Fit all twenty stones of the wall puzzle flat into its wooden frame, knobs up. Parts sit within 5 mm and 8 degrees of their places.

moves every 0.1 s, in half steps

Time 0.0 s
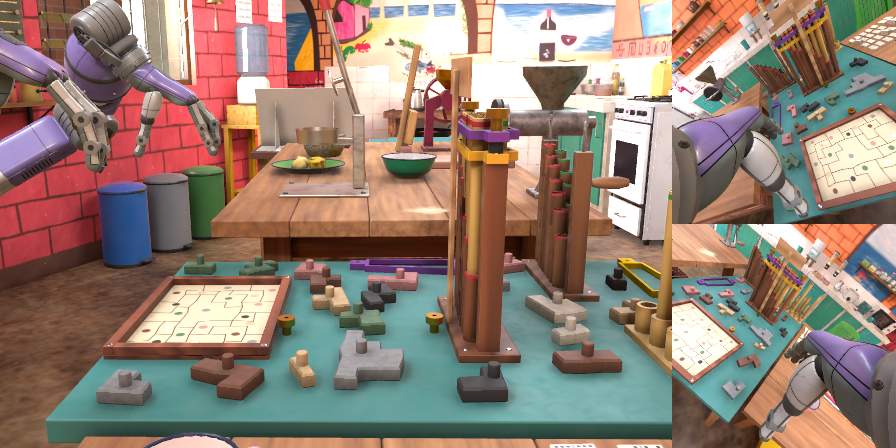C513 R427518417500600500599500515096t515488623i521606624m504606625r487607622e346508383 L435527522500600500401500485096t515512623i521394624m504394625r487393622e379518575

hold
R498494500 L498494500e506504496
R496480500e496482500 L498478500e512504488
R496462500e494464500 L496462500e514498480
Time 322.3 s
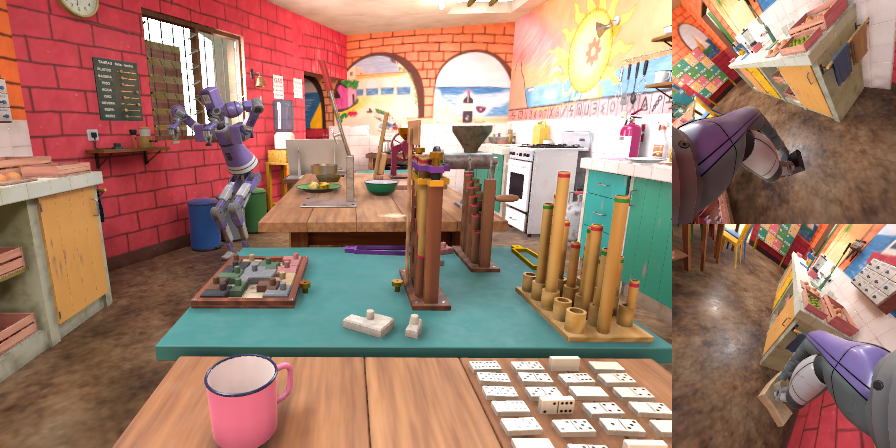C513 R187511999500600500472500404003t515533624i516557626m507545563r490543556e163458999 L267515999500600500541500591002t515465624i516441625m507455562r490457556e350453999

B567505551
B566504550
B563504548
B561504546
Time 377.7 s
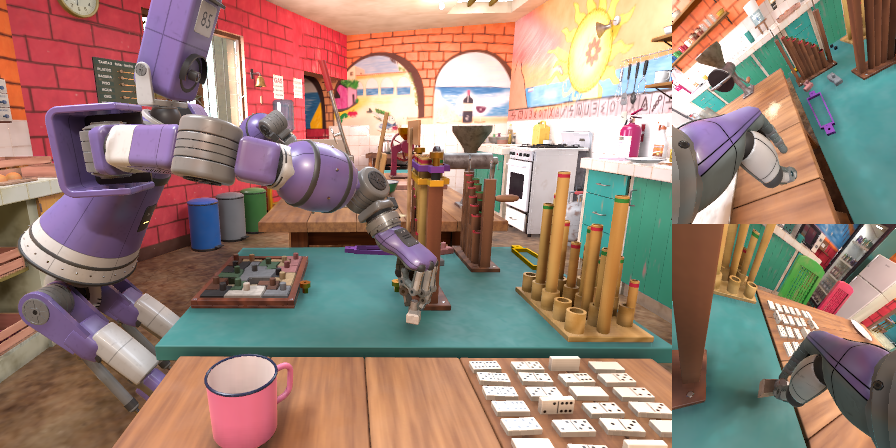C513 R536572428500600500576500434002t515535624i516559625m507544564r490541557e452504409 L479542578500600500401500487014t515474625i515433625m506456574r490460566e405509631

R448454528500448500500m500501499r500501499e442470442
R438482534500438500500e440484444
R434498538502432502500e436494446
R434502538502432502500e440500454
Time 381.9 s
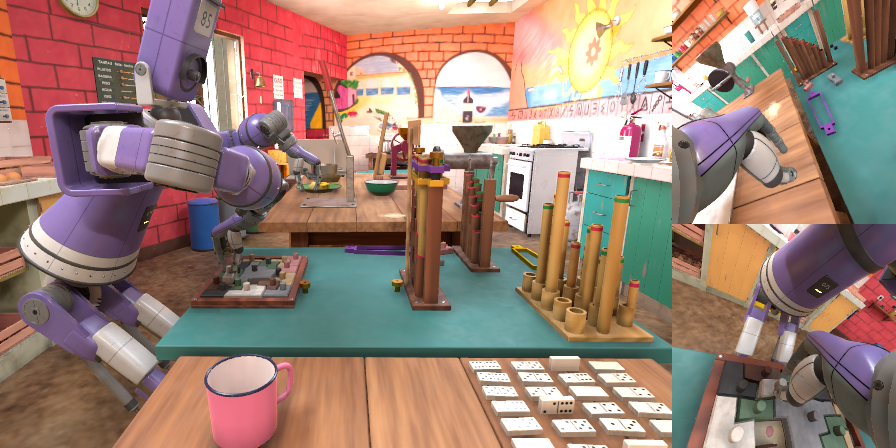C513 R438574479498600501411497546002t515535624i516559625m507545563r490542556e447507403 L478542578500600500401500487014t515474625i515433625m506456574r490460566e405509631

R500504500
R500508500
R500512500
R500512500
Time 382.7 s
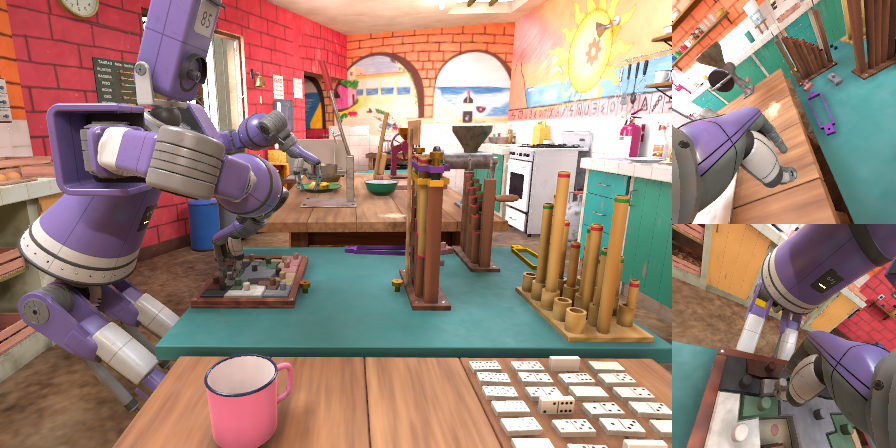C513 R438578479497600501411497546002t515535624i516559625m507545563r490542556e447509403 L478542578500600500401500487014t515474625i515433625m506456574r490460566e405509631

R500510500
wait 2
Rt502511497i502490497r500501500
Rt501504499i501496499
Rt500499500i500501500r500499500
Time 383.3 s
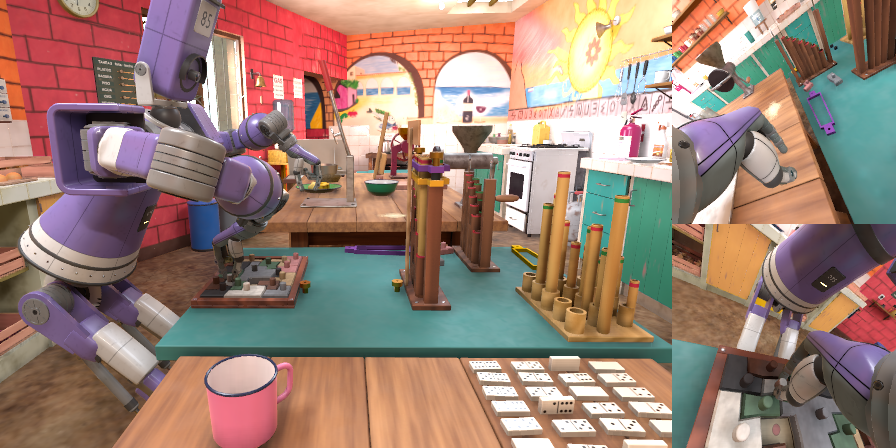C513 R438579479498600501411497546002t515535624i516559626m507545563r490543556e447510403 L478542578500600500401500487014t515474625i515433625m506456574r490460566e405509631

Rr500499500
Rt500498500i499502500
Rt500498500i499502500
Rt500497500i499502500
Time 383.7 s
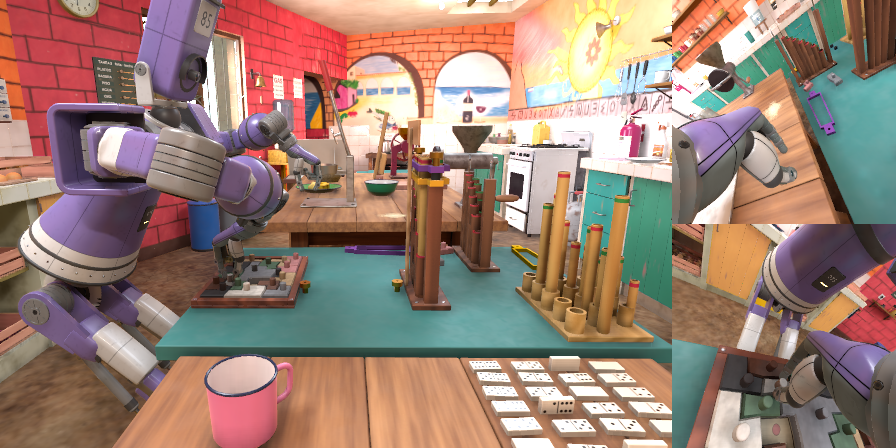C513 R438579479498600501411497546006t515532624i515562626m507545563r490542556e447510403 L478542578500600500401500487014t515474625i515433625m506456574r490460566e405509631

Rm500500501r500500501
Ri500501500m500500502r500499503
hold
Rm500500502
Rm500500502
hold
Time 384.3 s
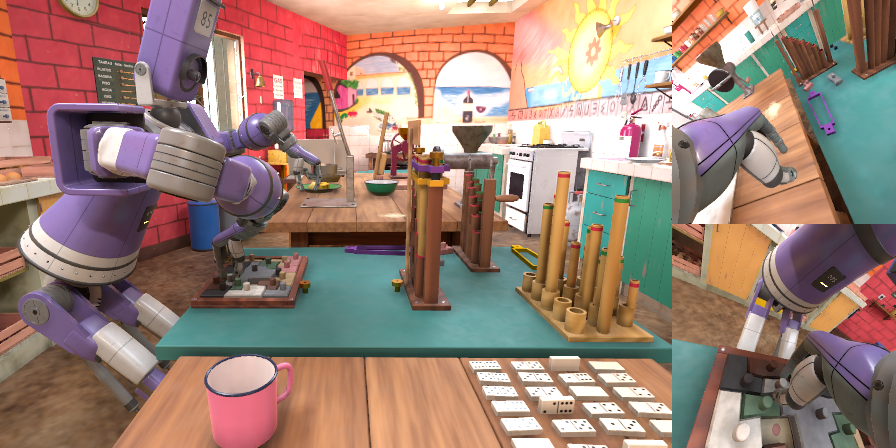C513 R438579479498600501411497546009t515530624i515563626m507544566r490541559e447510403 L478542578500600500401500487014t515474625i515433625m506456574r490460566e405509631

Rm500499501
hold
R500498500
R502478498500502500500
R504456494500508500500t500498500i500502500m499500502r500500503e488470488
R512448480500526500500t500496500i500504500m499500505r500499505
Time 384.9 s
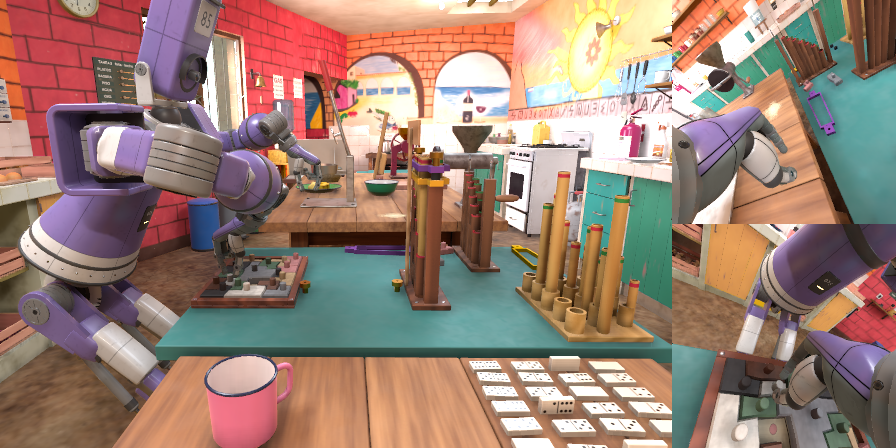C513 R439575479498600501412497548009t515530624i515563626m507543567r490541559e446507402 L479542578500600500401500487014t515474625i515433625m506456574r490460566e405509631

R522452466500548500500r500499505
R530464454500562500500m500500505r500500504
R534476452500566500500m500500502
R534484452498568500500m500500502r500500502
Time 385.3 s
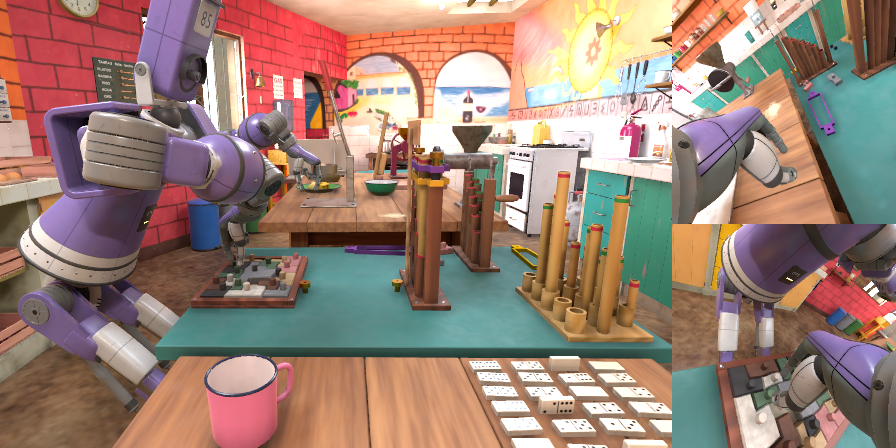C513 R445567470499600502439497579014t515526624i515567626m506543573r490540565e430504389 L478542578500600500401500487014t515474625i515433625m506456574r490460566e405509631

R532484452498568500500
R532482450500568500500
R534482450500568500500m500500501
R534484452498566500500
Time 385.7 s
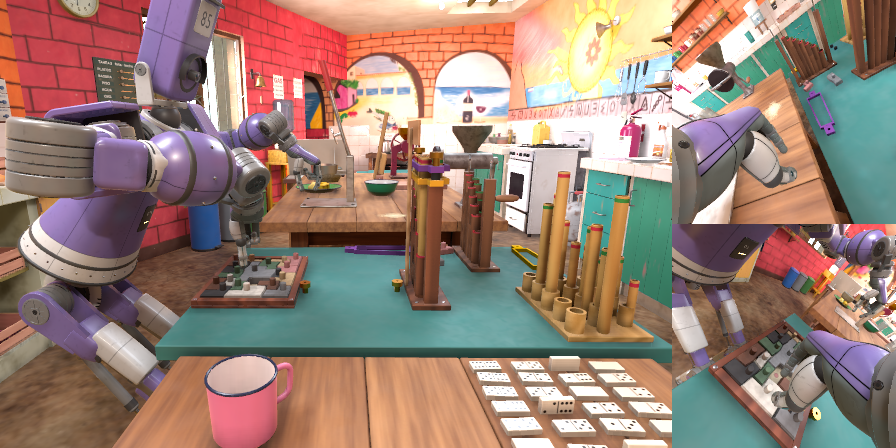C513 R452563460499600502485498599014t515526624i515567626m506543574r490540566e411505382 L478542578500600500401500487014t515474625i515433625m506456574r490460566e405509631

R534484452498568500500
R534482450498568498500
R532482452498566498500
R532482454500566500500
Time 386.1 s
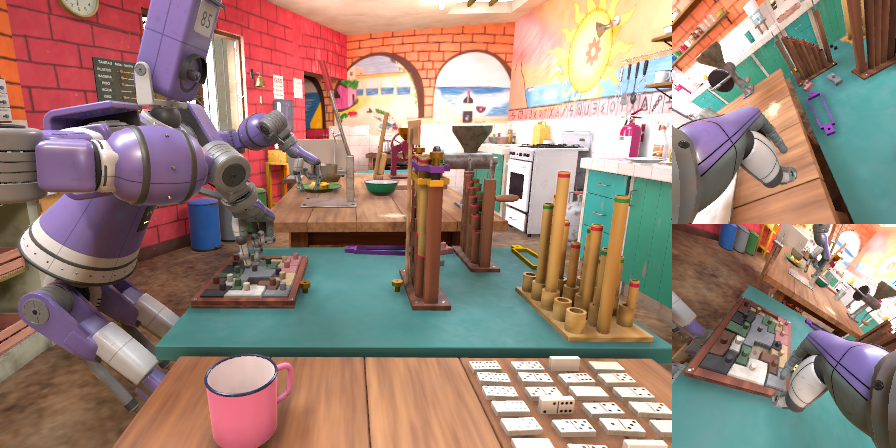C513 R459560451500600501528499596014t515526624i515567626m506543574r490540566e397506379 L478542578500600500401500487014t515474625i515433625m506456574r490460566e405509631

R534484452500568500500
R534484450500570500500
R532482452498568502500e474508500
R532482452498568502500 Le500500500
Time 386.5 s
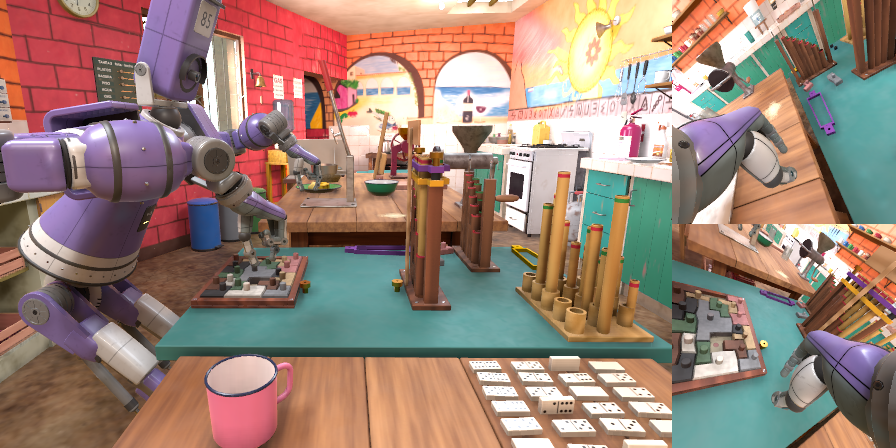C513 R466556441501600501571499571014t515526624i515567626m506543574r490540566e390507379 L478542578500600500401500487014t515474625i515433625m506456574r490460566e405509631

R534482452500570500500
R532484454500564500500
R528488460500556500500
R522490470500544500500
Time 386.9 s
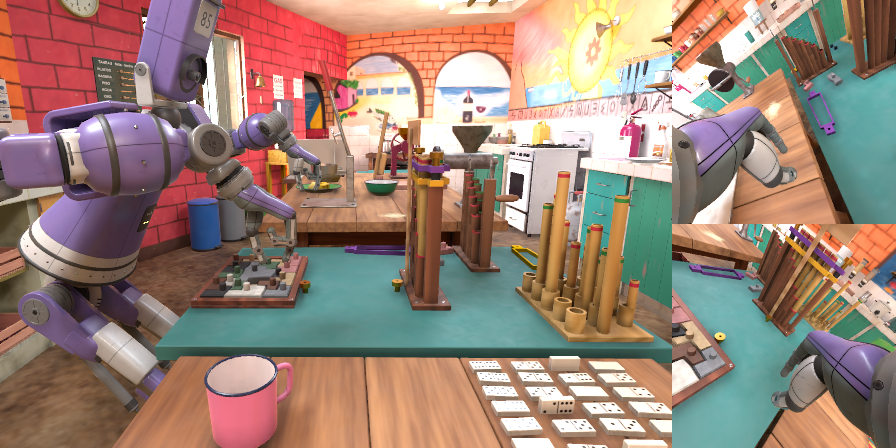C513 R474553430500600501596500526014t515526624i515567626m506543574r490540566e390507379 L478542578500600500401500487014t515474625i515433625m506456574r490460566e405509631

R516492478498532500500
R508496488498518500500
hold
hold
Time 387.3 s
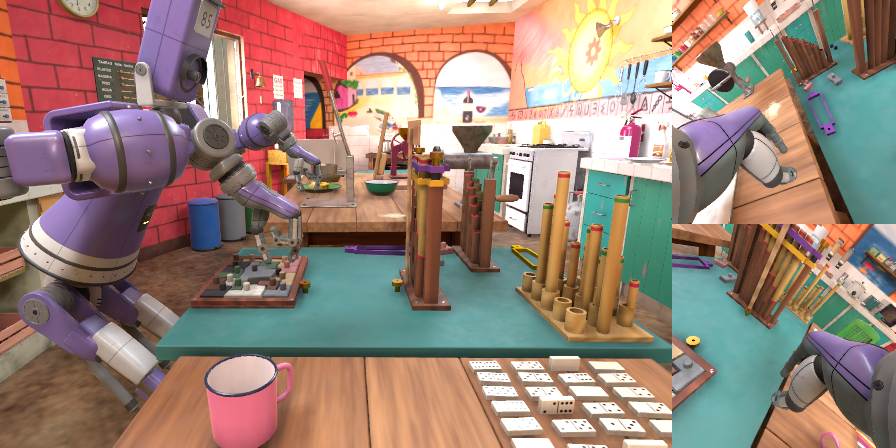C513 R476551427500600500599500511014t515526624i515567626m506543574r490540566e391506379 L478542578500600500401500487014t515474625i515433625m506456574r490460566e405509631

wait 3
R498500502
hold
R500500500
hold
hold
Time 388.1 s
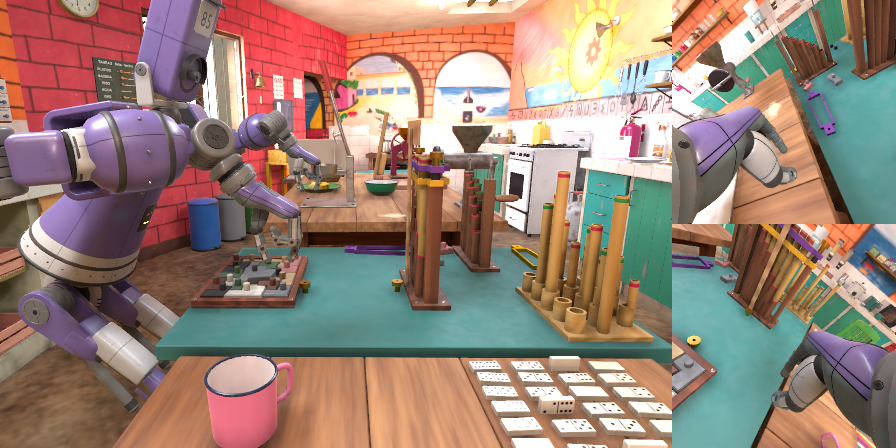C513 R476551428500600500599500511014t515526624i515567626m506543574r490540566e391506379 L478542578500600500401500487014t515474625i515433625m506456574r490460566e405509631

B501499496
B503494483
B507487465
B510480450
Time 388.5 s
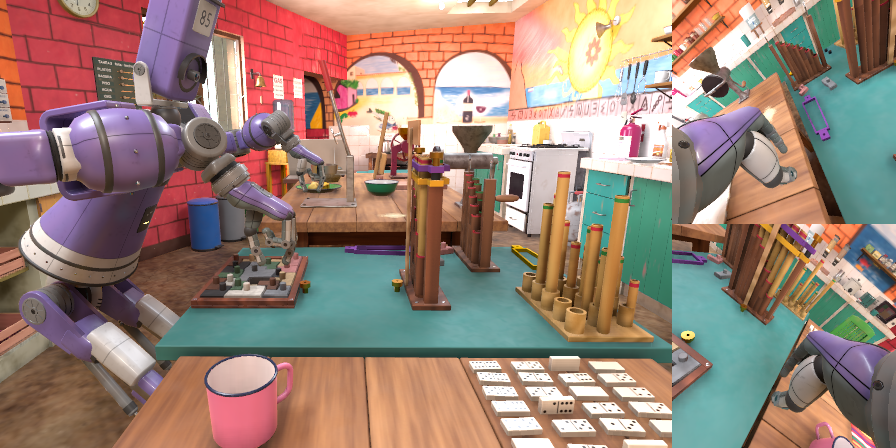C513 R474551423500600499600500508014t515526624i515567626m506543574r490540566e386506376 L481542574500600500401500490014t515474625i515433625m506456574r490460566e412509627

B512475440
B512475439
B511478445
B508484459
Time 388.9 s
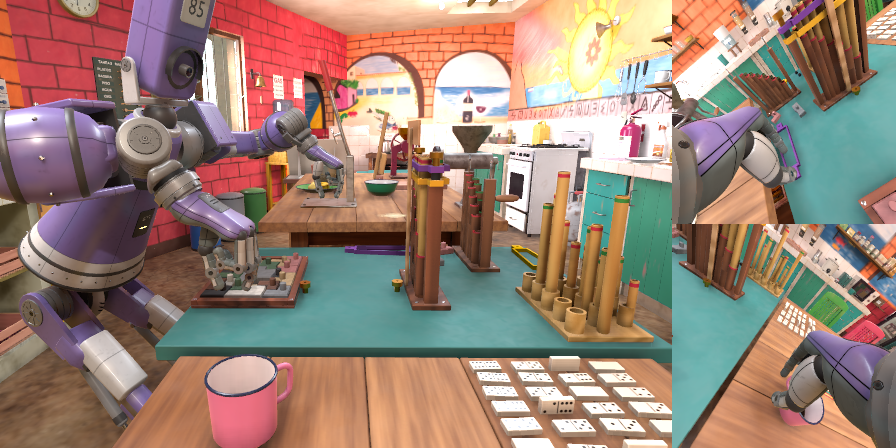C513 R461552393500600500599500489014t515526624i515567626m506543574r490540566e368506365 L497542540500600500400500509014t515474625i515433625m506456574r490460566e436509608

B505491477
hold
hold
hold
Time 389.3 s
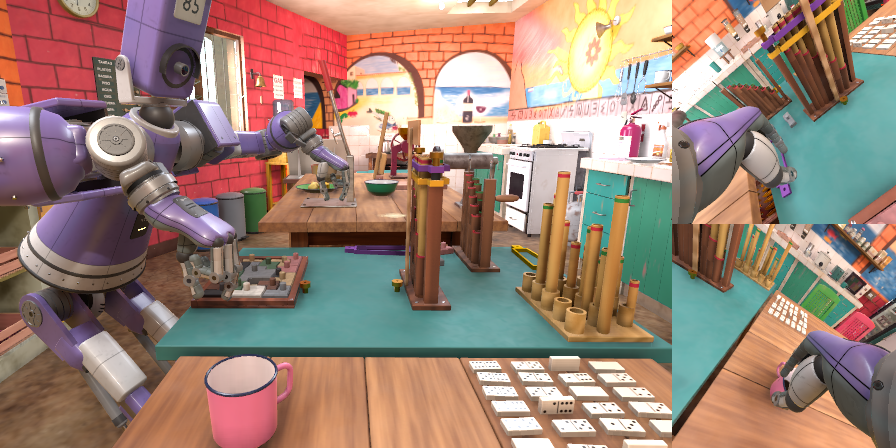C513 R458551388500600500599500485014t515526624i515567626m506543574r490540566e364506363 L499542533500600500401500513014t515474625i515433625m506456574r490460566e442509603

hold
hold
hold
hold
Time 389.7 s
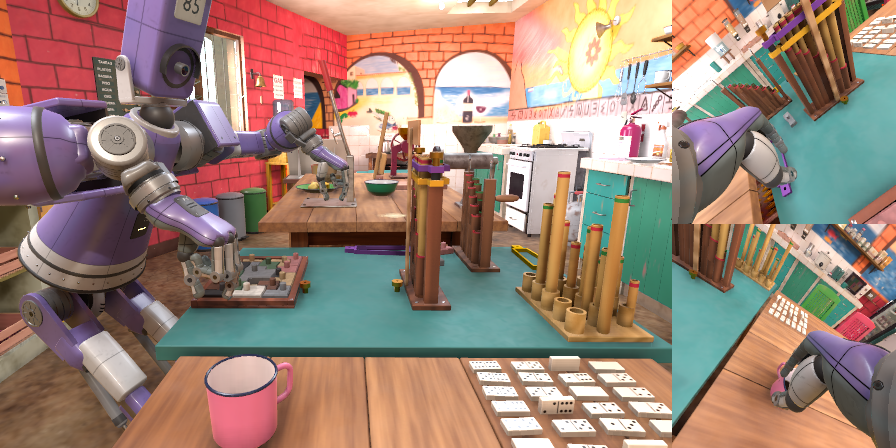C513 R458551388500600500599500485014t515526624i515567626m506543574r490540566e364506363 L499542533500600500401500513014t515474625i515433625m506456574r490460566e441509603

L520508498
L544520492
L574534488
L592542487
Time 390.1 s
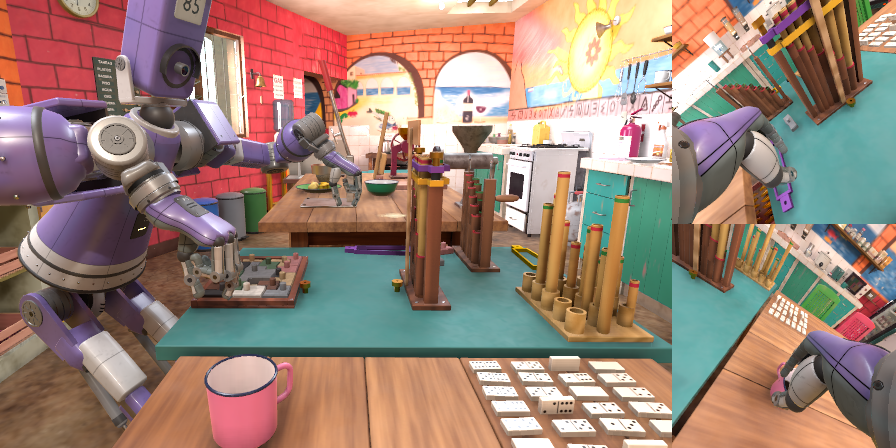C513 R458551388500600500599500485014t515526624i515567626m506543574r490540566e364506363 L510547532500600500401500513014t515474625i515433625m506456574r490460566e448520598

L606548483
L612550481500498498500
L614552481
L614552483
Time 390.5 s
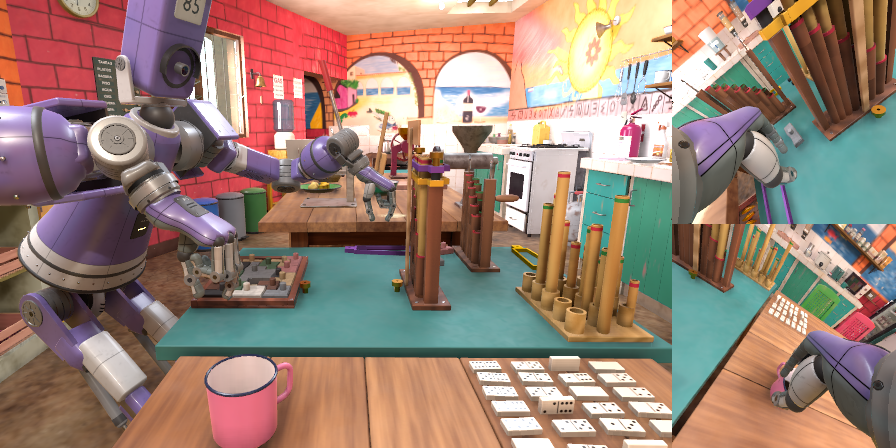C513 R458551388500600500599500485014t515526624i515567626m506543574r490540566e364506363 L534557528499600500401499512014t515474625i515433625m506456574r490460566e460534585

L616550483
L610548483
L602548485
L586546489
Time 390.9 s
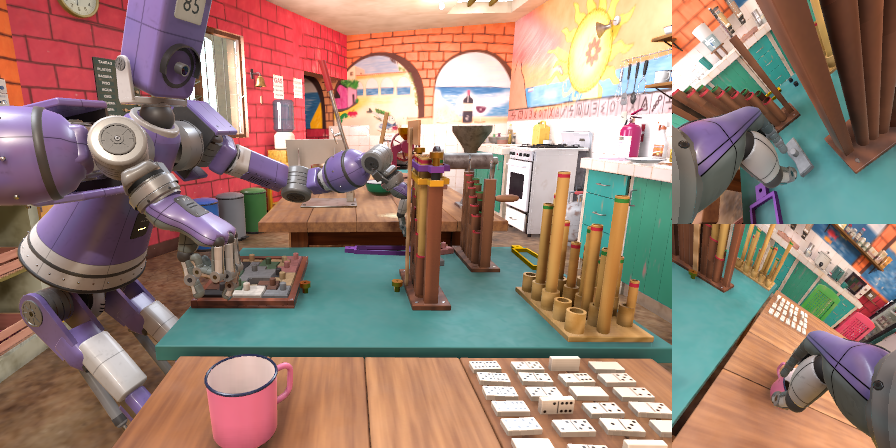C513 R458551388500600500599500485014t515526624i515567626m506543574r490540566e364506363 L556567525499600500401499512014t515474625i515433625m506456574r490460566e470538570

L562542492500498498500
L538534496
L518518500
hold
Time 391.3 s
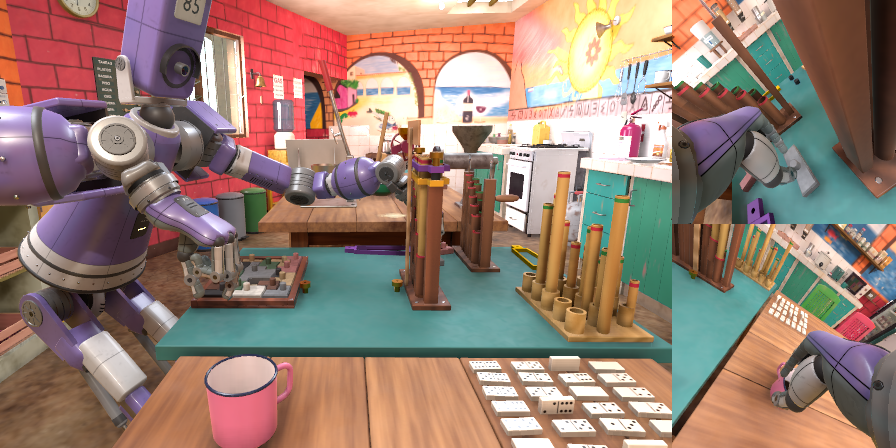C513 R458551388500600500599500485014t515526624i515567626m506543574r490540566e364506363 L563573524499600500401499512014t515474625i515433625m506456574r490460566e474539562

L500502500
hold
hold
L504508500
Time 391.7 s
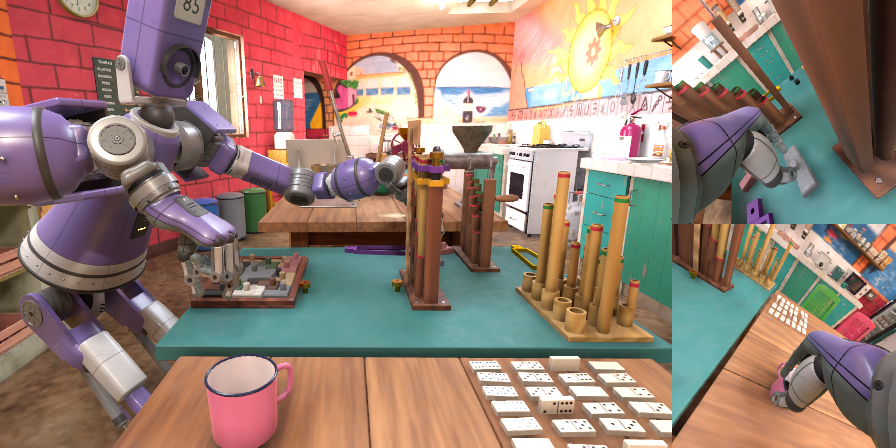C513 R458551388500600500599500485014t515526624i515567626m506543574r490540566e364506363 L563574524500600500401500511014t515474625i515433625m506456574r490460566e474540563

L506518500
L504526500
L502528500e496504502
L500524500
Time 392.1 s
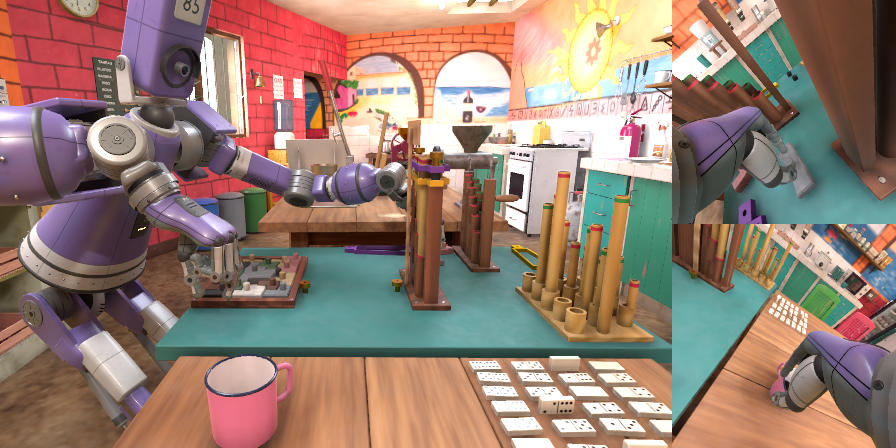C513 R458551388500600500599500485014t515526624i515567626m506543574r490540566e364506363 L563579524500600500401500511014t515474625i515433625m506456574r490460566e474541562

L500518500
hold
hold
hold
Lt500494500i500505500
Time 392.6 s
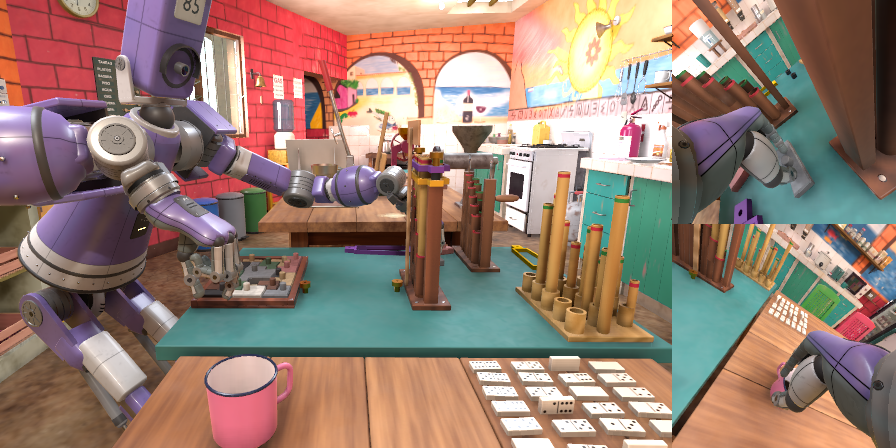C513 R458551388500600500599500485014t515526624i515567626m506543574r490540566e364506363 L563581524500600500401500511014t515474625i515433625m506456574r490460566e473541562

hold
Lt499494500i500505500
Lt499495500i500506500
Lt500495500i501505500
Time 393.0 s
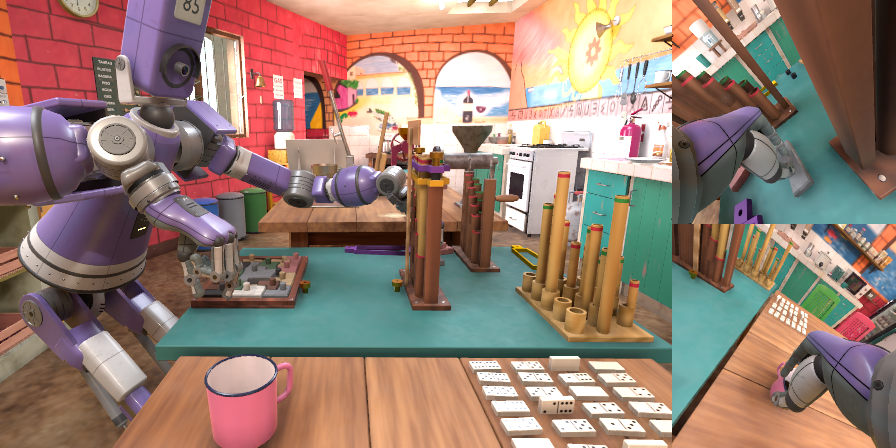C513 R458551388500600500599500485014t515526624i515567626m506543574r490540566e364506363 L563581524500600500401500511005t515467625i515438626m506456574r490460566e473541562

Lt500495500i501506500
Lt501497499i501504499
Lt501492497i501508497m500500498r500500499
Lt502487495i502513495m500500497r500500497
Lt501486495
